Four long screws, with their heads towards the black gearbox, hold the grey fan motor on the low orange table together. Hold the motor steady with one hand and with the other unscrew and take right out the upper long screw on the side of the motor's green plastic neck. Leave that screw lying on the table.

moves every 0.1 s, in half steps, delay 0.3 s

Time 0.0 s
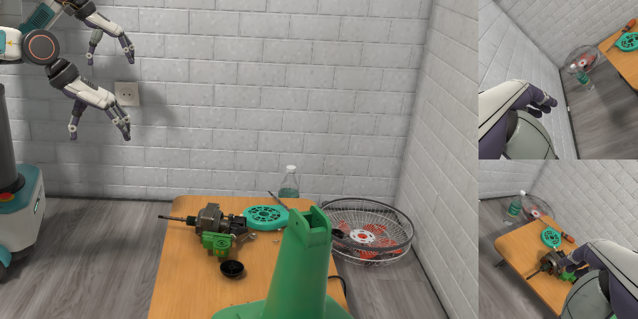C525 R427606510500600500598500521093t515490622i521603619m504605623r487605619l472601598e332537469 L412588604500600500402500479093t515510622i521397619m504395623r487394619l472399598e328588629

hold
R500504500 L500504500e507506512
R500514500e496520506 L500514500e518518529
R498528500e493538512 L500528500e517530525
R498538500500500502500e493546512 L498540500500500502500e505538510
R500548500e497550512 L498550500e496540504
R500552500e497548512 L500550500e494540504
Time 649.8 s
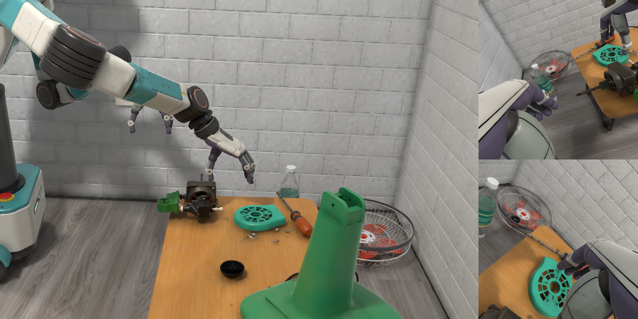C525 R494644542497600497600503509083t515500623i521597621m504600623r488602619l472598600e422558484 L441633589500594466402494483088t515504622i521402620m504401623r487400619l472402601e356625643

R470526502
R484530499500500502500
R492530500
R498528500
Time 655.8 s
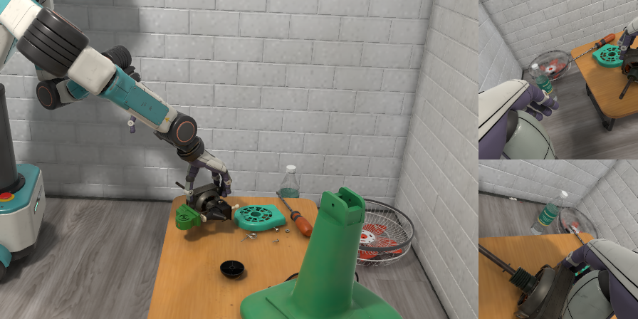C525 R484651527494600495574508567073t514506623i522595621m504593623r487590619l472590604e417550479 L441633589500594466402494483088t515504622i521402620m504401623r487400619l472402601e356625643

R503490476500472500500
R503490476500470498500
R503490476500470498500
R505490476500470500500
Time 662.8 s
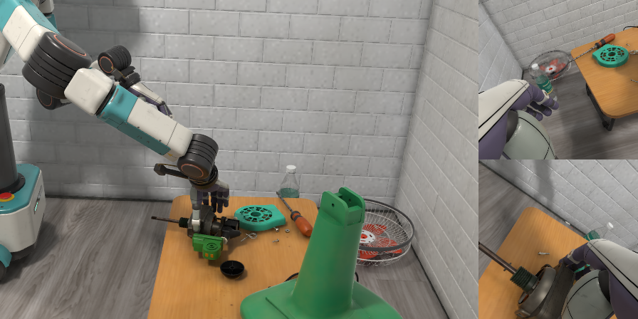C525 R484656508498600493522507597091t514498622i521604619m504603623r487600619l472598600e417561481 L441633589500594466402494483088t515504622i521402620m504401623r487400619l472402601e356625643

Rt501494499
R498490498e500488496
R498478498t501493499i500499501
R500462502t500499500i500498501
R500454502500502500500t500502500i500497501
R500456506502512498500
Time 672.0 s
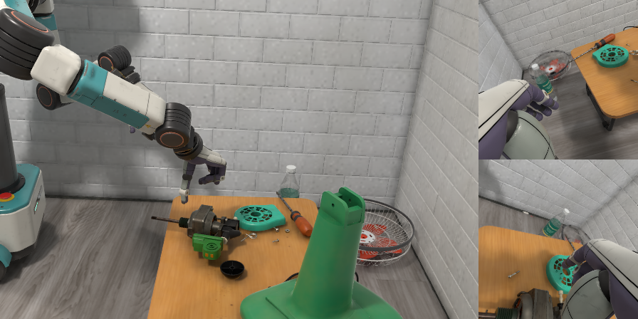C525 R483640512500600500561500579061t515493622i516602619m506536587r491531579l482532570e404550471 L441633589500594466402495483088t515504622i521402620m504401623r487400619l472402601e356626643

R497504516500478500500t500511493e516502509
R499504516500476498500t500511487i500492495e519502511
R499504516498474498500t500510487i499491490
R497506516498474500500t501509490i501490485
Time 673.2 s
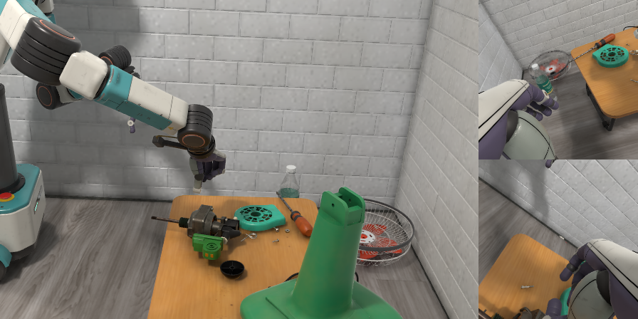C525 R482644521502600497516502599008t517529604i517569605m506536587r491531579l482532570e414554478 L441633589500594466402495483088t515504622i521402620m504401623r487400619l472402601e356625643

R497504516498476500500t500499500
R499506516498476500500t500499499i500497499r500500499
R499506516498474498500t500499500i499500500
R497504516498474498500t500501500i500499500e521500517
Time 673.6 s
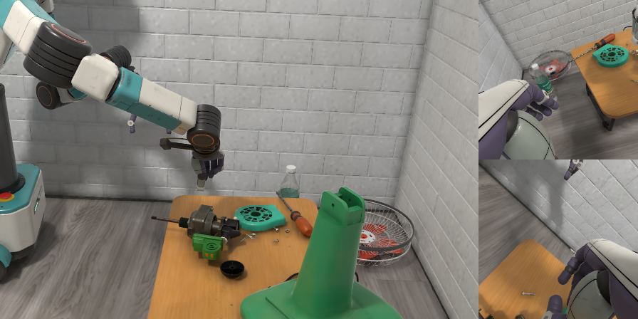C525 R482645525503600497497503600004t518531604i518564605m506536587r491531579l482532570e418556481 L441633589500594466402495483088t515504622i521402620m504401623r487400619l472402601e356625643

R497504516498476500500i500501500
R499504516498476500500t500502500
R499508514500476500500
R499510510500476500500
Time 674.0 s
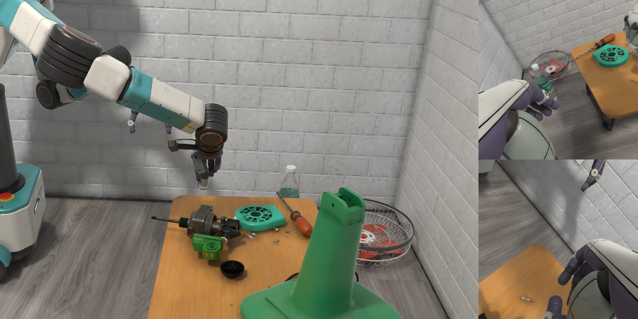C525 R482646529505600496477505597003t518531604i518563604m506536587r491531579l482532570e422558485 L441633589500594466402495483088t515504622i521402620m504401623r487400619l472402601e356625643

R500514506498474500500
R500516504498474500500
R498518502500476500500
R498518500500478500500
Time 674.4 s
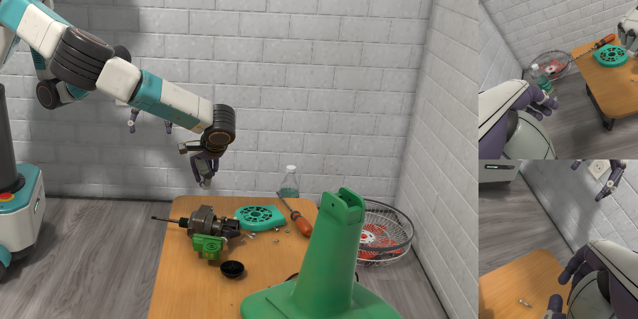C525 R481648531505600497459505591002t518533604i518563604m506536587r491531579l482532570e426560489 L441633589500594466402495483088t515504622i521402620m504401623r487400619l472402601e356625643

R500514498500482500500
R500508500500488500500
R500504500
hold
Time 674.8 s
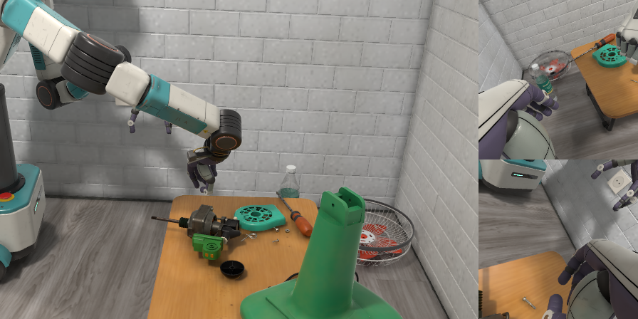C525 R481652532506600498443505582002t518533604i518563604m506536587r491531579l482532570e430563494 L441633589500594466402495483088t515504622i521402620m504401623r487400619l472402601e356625643

hold
hold
hold
hold
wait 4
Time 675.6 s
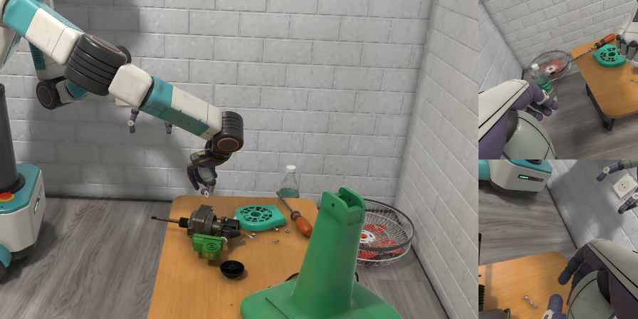C525 R481653531506600498441505580002t518533604i518563604m506536587r491531579l482532570e431564496 L441633589500594466402495483088t515504622i521402620m504401623r487400619l472402601e356625643

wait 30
R500504500
R500512500
R498524500
R500534500e507514516
R500540500
R500542500
R500540500
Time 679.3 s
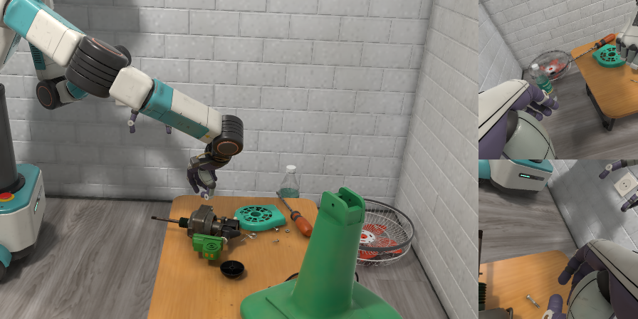C525 R481658531506600498441505580002t518533604i518563604m506536587r491531579l482532570e432567498 L441633589500594466402495483088t515504622i521402620m504401623r487400619l472402601e356625643

R500536500
R498528500
R500520500
R500514500
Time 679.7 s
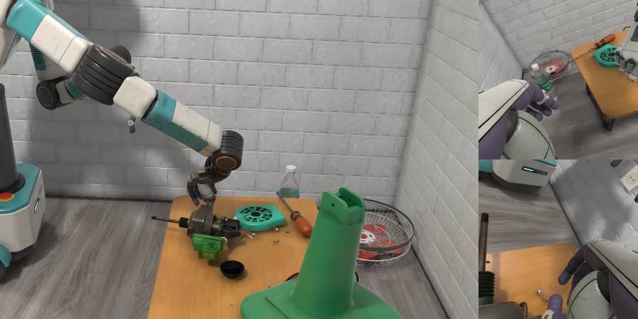C525 R481667531506600498441505580002t518533604i518563604m506536587r491531579l482532570e433573503 L441633589500594466402495483088t515504622i521402620m504401623r487400619l472402601e356625643

R500512500
R500508502
hold
R500500500
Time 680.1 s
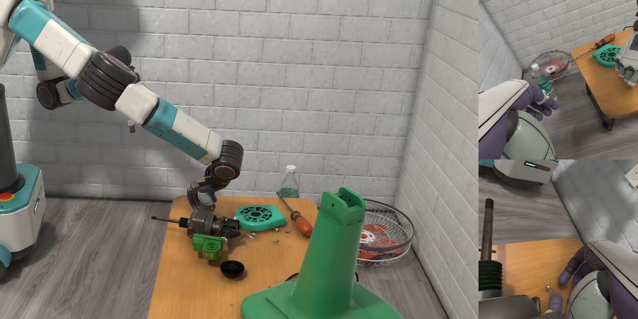C525 R481671531506600498441505580002t518533604i518563604m506536587r491531579l482532570e433575506 L441633589500594466402495483088t515504622i521402620m504401623r487400619l472402601e356625643

hold
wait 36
R500502500502502502500
R500504500504504504500
R500504500504504504500
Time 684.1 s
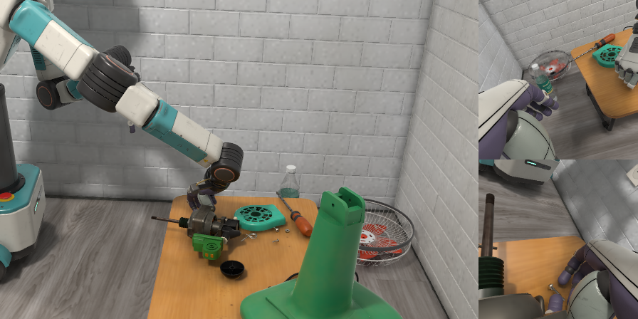C525 R481672532506600498441505580002t518533604i518563604m506536587r491531579l482532570e433576507 L441633589500594466402495483088t515504622i521402620m504401623r487400619l472402601e356625643

R500504500
R500502500502502502500
Ri500500501
hold
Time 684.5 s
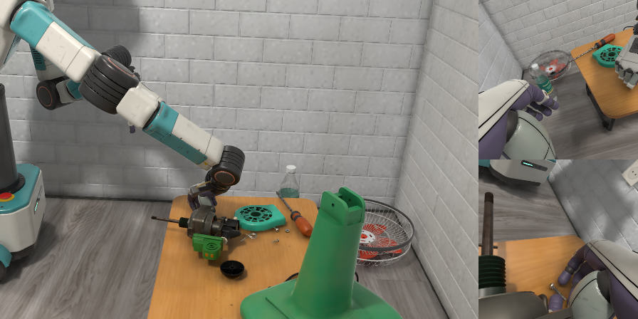C525 R481673532503600500442502582002t518533604i518563604m506536587r491531579l482532570e433578509 L441633589500594466402495483088t515504622i521402620m504401623r487400619l472402601e356625643

hold
hold
Rt500501500i500499500
Rt500505500i500496500
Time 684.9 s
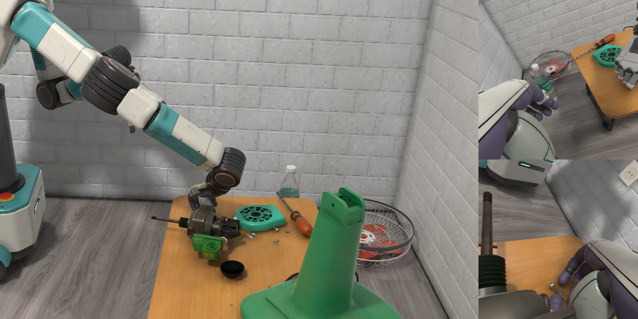C525 R481673532503600501443501582001t518533604i519563604m506536587r491531579l482532570e434579510 L441633589500594466402495483088t515504622i521402620m504401623r487400619l472402601e356625643

hold
Ri500496499
Rt500502500i501496499
Ri501496499
Rt500502500i501496499
Rt500502500i500496499
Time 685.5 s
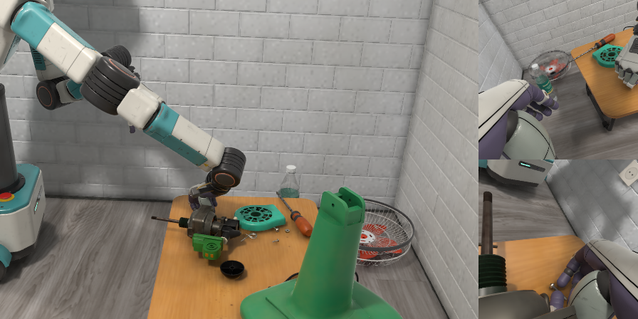C525 R481674532503600501443501582000t518538604i519558603m506536587r491531579l482532570e434579510 L441633589500594466402495483088t515504622i521402620m504401623r487400619l472402601e356625643

Rt500503500
Rt500503500
Rt500499500
Rt500500498i500497498m500500498r500500498l501500499
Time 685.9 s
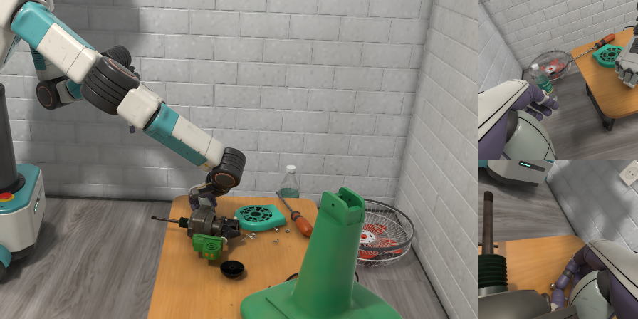C525 R481674532503600501443501582000t517540604i520554602m506536587r491531579l482532570e433579510 L441633589500594466402495483088t515504622i521402620m504401623r487400619l472402601e356625643

Rt501501498i501496498m501498496r501499496l501499496
Rm501498496l502499496
Rt500504498m500498496r500499496l501499496
Rm500498496r500499496l501499496
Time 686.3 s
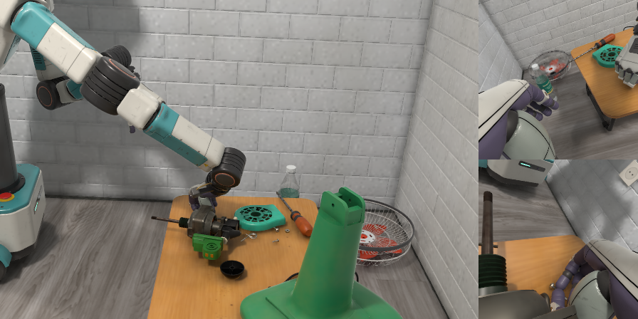C525 R481674532503600501443501582000t517540603i520552602m506536586r491531578l482532569e434579510 L441633589500594466402495483088t515504622i521402620m504401623r487400619l472402601e356625643

Ri500497498m500498496r500499496l501499496
Rm500499496r500499496l501500496
Rm500499496r500499496
Rr500499496
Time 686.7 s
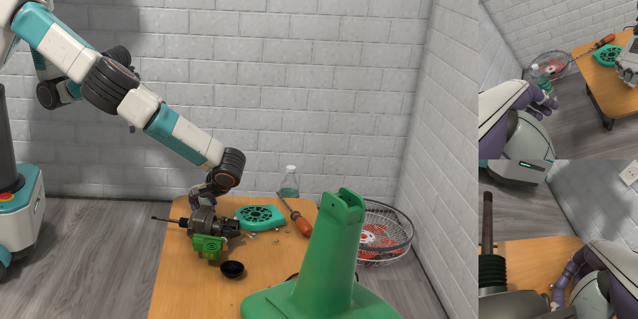C525 R481674532503600501443501582000t518540604i520552602m507533580r492530573l483531563e434579510 L441633589500594466402495483088t515504622i521402620m504401623r487400619l472402601e356625643

Rm500500497r500499496l500500499
hold
hold
Rm500500498r500500497
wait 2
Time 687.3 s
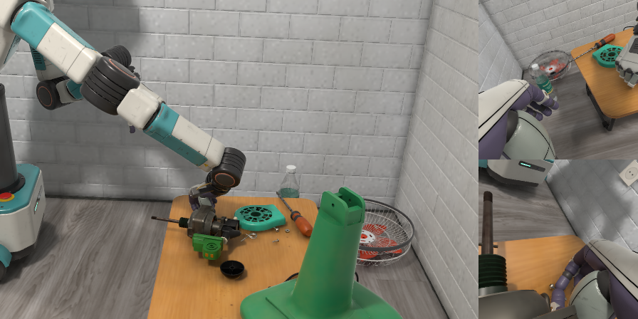C525 R481674532503600501443501582000t518540604i520552602m507532574r492528567l483531559e434579510 L441633589500594466402495483088t515504622i521402620m504401623r487400619l472402601e356625643

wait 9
R498492500
R498484500
R500480500
R500482500
R500488500
Rr500501498
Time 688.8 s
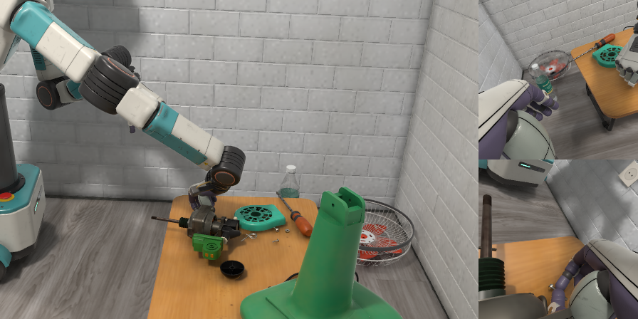C525 R481672532503600500443501582000t517540604i520552602m507532573r492528567l483531559e433577507 L441633589500594466402495483088t515504622i521402620m504401623r487400619l472402601e356625643

hold
R500498500
Rr499501498
hold
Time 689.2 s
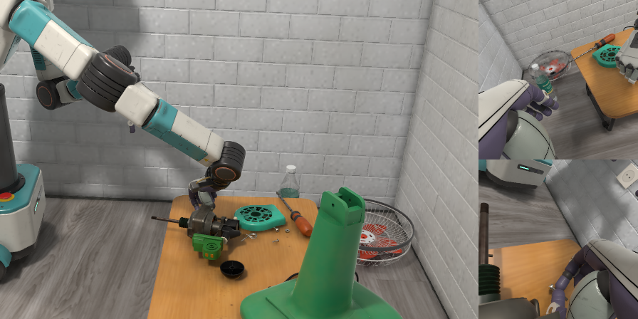C525 R481670532503600501443501582000t517540604i520552602m507532573r492529567l483531559e433576506 L441633589500594466402495483088t515504622i521402620m504401623r487400619l472402601e356625643

hold
Rr500500498
hold
hold
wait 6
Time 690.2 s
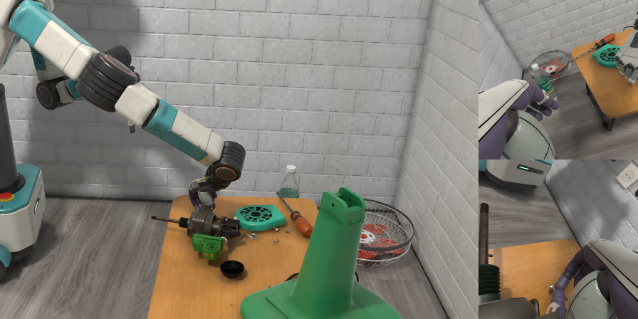C525 R481670532503600501443501582000t517540604i520552602m507532573r492529566l483531559e433576506 L441633589500594466402495483088t515504622i521402620m504401623r487400619l472402601e356625643

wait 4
R502498502500504500500
R504500502500510500500
R506500506500516498500
R507500510500524498500e497492488
R509498513500528500500
R511498511500530500500
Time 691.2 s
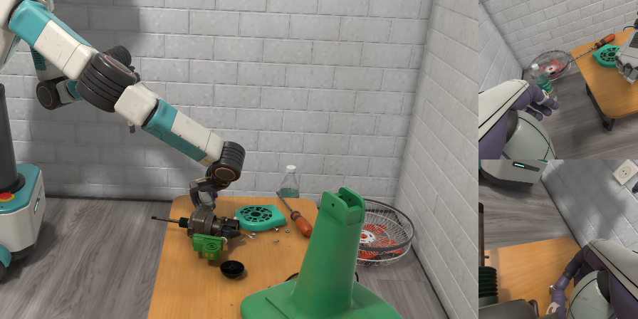C525 R482670532503600500449501586000t517540604i520552602m507532573r492529566l483531559e432576505 L441633589500594466402494483088t515504622i521402620m504401623r487400619l472402601e356625643

R509502511500530500500
R509500511500530500500
R507502510502524500500
R506504506502516500500
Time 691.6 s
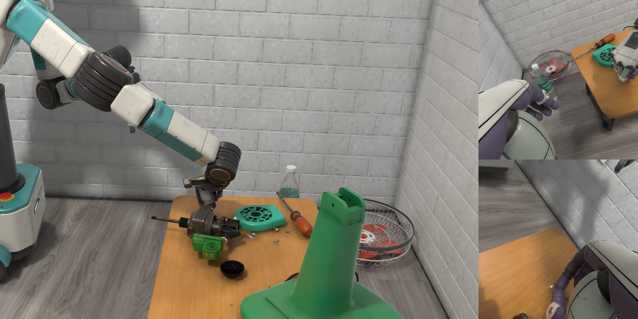C525 R484670535503600500467501594000t517540604i520552602m507532573r492529566l483531559e431575503 L441633589500594466402494483088t515504622i521402620m504401623r487400619l472402601e356625643

R504508504500508500500
R502508502
R500508500
R500508500
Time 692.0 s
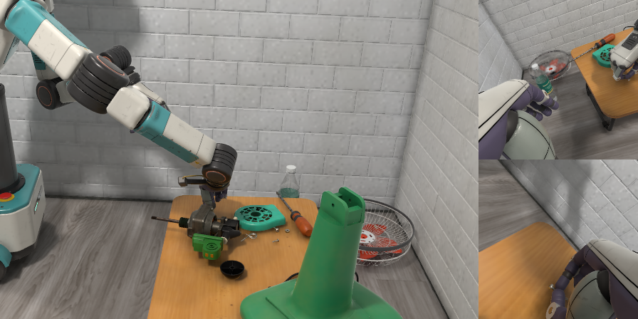C525 R486671536502600500482501598000t517540604i520552602m507532573r492529566l483531559e430575501 L441633589500594466402494483088t515504622i521402620m504401623r487400619l472402601e356625643

R500506500
hold
R498500502
hold
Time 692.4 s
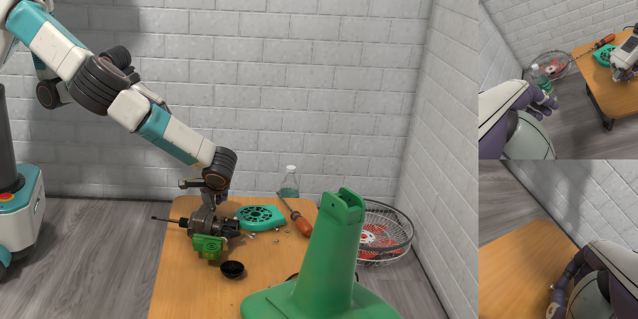C525 R486673537503600500482501598000t517540604i520552602m507532573r492529566l483531559e430577503 L441633589500594466402495483088t515504622i521402620m504401623r487400619l472402601e356625643

hold
hold
hold
Rt500502499i500498499r500500499
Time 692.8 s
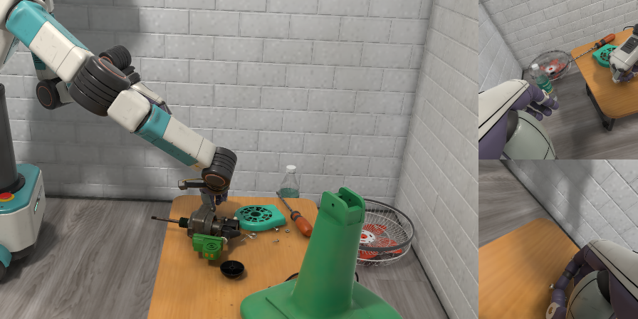C525 R486673537503600500482501598000t517540604i520552602m507532573r492529566l483531559e430577503 L441633589500594466402495483088t515504622i521402620m504401623r487400619l472402601e356625643

Rt500501500i500499500r500500499l501500500
Rt500499500i500501500r499500500l499500500
Rt500496501i499506501m500502505r500500503l500500502
Rt500493500i499509502m500502506l500501508
Rt500492500i498509502m500501505r500499506l500501506
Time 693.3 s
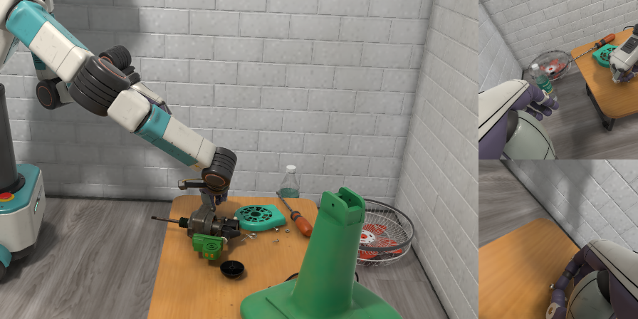C525 R486673537503600500482501598000t517539604i520552602m507532573r492529566l483531558e430577503 L441633589500594466402495483088t515504622i521402620m504401623r487400619l472402601e356625643

Rt500495500m500501503r499500506
Rt500499500m500501503r499500505l500501502
Rm500501503l500501502
Rt500501500m499501503r500502504l500501505
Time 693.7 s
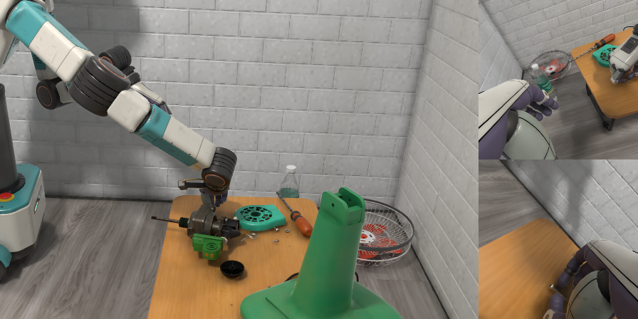C525 R486673537503600500482501598000t517532604i519561604m507534579r492529571l482531564e430577503 L441633589500594466402495483088t515504622i521402620m504401623r487400619l472402601e356625643

Rm499501503l500501505
Rm500501503
Rm500501503
hold
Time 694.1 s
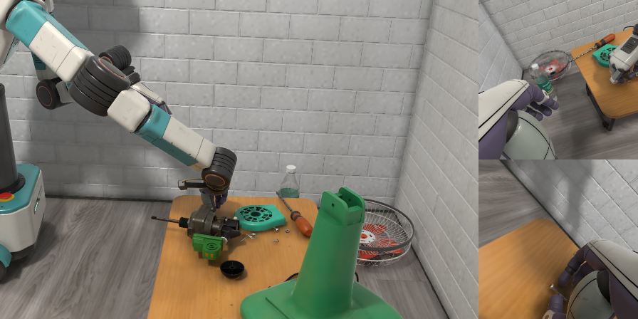C525 R486673537503600500482501598001t517533604i518562604m506535583r492531577l482532569e430577503 L441633589500594466402495483088t515504622i521402620m504401623r487400619l472402601e356625643

Rm500501502
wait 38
R500494500
R500488500
R500480498
R500472498500502500500
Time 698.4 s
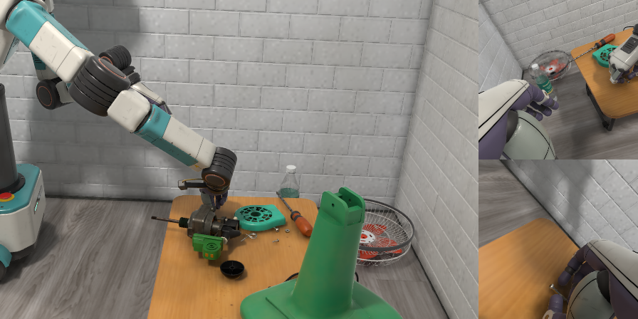C525 R486673537503600500482501598002t517533604i518563604m507536586r492531578l482533570e430577503 L441633589500594466402495483088t515504622i521402620m504401623r487400619l472402601e356625643

R500460500500504500500e498468472
R500450500500506500500e496460468
R500440500500512502500
R500428500500518502500
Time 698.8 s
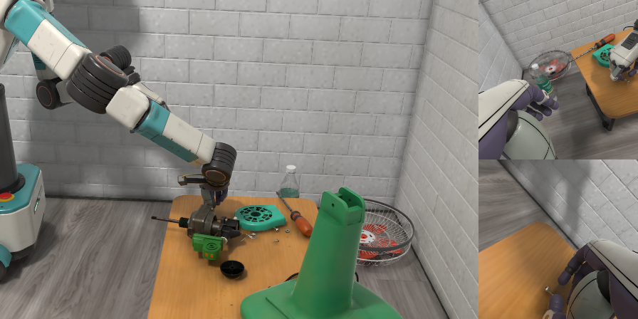C525 R486669537503600499483501599002t517533604i518562604m507536586r492531578l482533570e429574500 L441633589500594466402495483088t515504622i521402620m504401623r487400619l472402601e356625643

R500424500502520502500
R500426498502522502500
R498436494500524500500
R497450488500526496500e468460462
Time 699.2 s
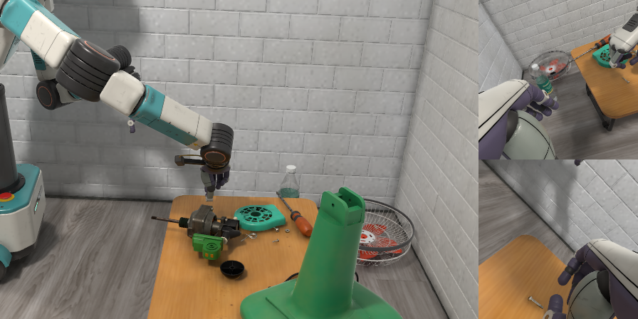C525 R486654537502600499494501600002t517533604i518562604m507536586r492531578l482533570e425562489 L441633589500594466402495483088t515504622i521402620m504401623r487400619l472402601e356625643

R495468480498530492500
R493480476497532488500
R491484474497532486500
R489486473497532486500
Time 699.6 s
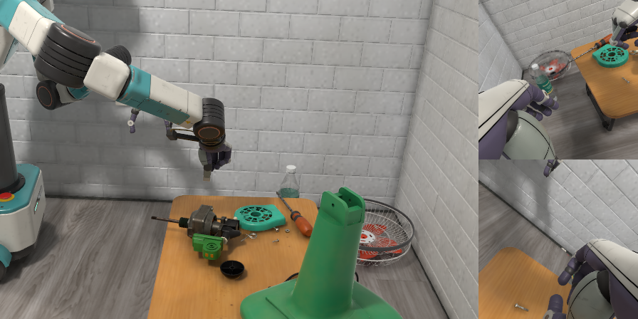C525 R485642535503600499513501599002t517533604i518563604m507536586r492531578l482533570e418554481 L441633589500594466402494483088t515504622i521402620m504401623r487400619l472402601e356625643

R491486474497534486500
R491486474497534486500
R491486474497532488500
R491486474499532488500
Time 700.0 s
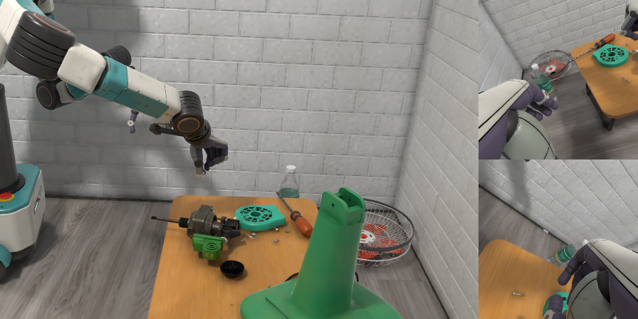C525 R484638529513599494538501593002t517533604i518563604m507536586r492531578l482533570e409549474 L441633589500594466402494483088t515504622i521402620m504401623r487400619l472402601e356625643

R493488476499532486500
R491488477497532488500
R493488476497532488500
R493486474497532486500
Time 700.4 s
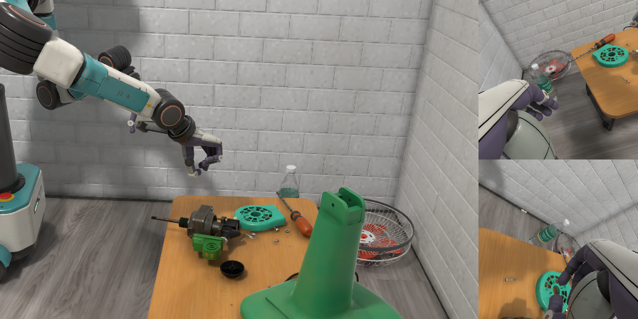C525 R483636523520597489557498582002t517533604i518562604m507536586r492531578l482533570e403547470 L441633589500594466402494483088t515504622i521402620m504401623r487400619l472402601e356625643

R493486474497534486500
R495486474497534486500
R495486474497534486500
R493486474497534486500
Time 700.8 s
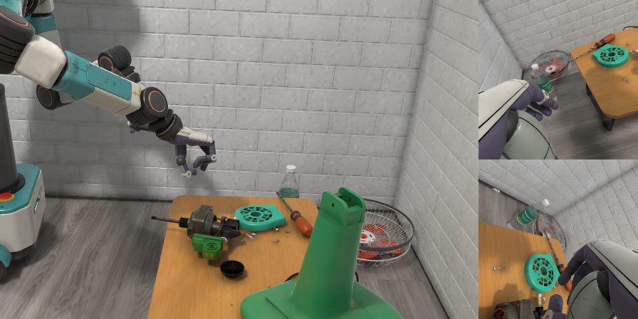C525 R481633517526595480577492564002t517533604i518563604m507537586r492531578l482533570e395546467 L441633589500594466402494483088t515504622i521402620m504401623r487400619l472402601e356625643

R493484476497534486500
R495486476497534486500
R495488474497534486500
R493488476497532486500
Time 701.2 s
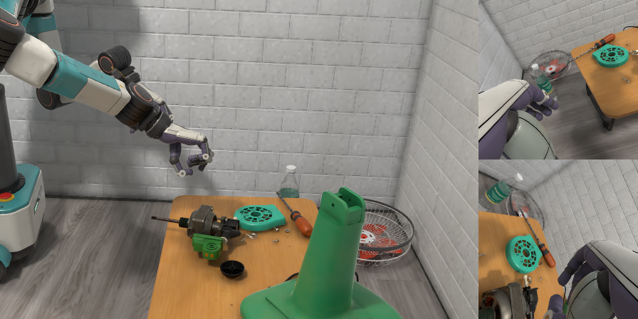C525 R480630511529591471589485542002t517533604i518562604m507536586r492531578l482533570e393546466 L441633589500594466402495483088t515504622i521402620m504401623r487400619l472402601e356625643

R493486476495532486500
R493486476497534486500
R493486474497534488500
R493488474497532488500
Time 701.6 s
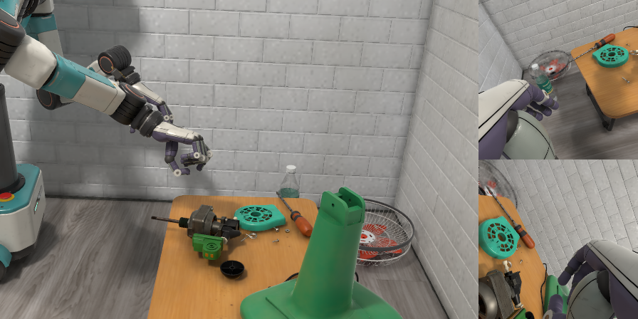C525 R479627505531587462595476521002t517533604i518562604m507537586r492531578l482533570e393546466 L441633589500594466402495483088t515504622i521402620m504401623r487400619l472402601e356625643

R493488476495532488500
R495486476495534486500
R495486476497534486500
R493488474497534488500
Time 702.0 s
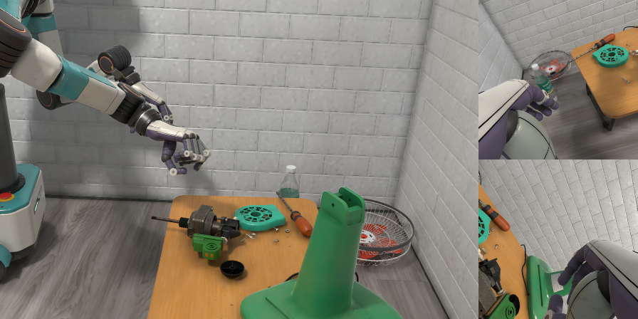C525 R477624499528584453594467498002t517533604i518562604m507537586r492531578l482533570e396548467 L441633589500594466402495483088t515504622i521402620m504401623r487400619l472402601e356625643

R493488474497534488500
R495488474497532486500
R497486476497532488500
R495488478497530490500
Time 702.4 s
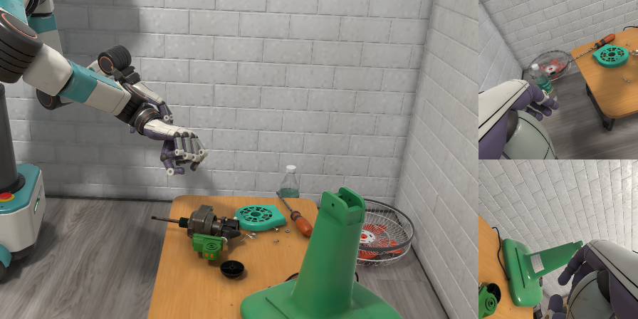C525 R476621493523579444587457475002t517533604i518562604m507536586r492531578l482533570e400551469 L441633589500594466402495483088t515504622i521402620m504401623r487400619l472402601e356625643

R497490484497524490500e521504511
R499492488496516494500
hold
R498500498500502500500
